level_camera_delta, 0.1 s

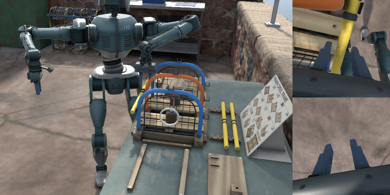R -595 706 1547, 0 100 -2, 16 -2 -99, 34. L 6 658 1568, 0 100 1, -98 0 19, 37. Base. Camera 826, 1 43 90, 100 -2 0

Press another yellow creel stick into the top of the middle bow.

R500500500 L510460498500500500500 B500500500
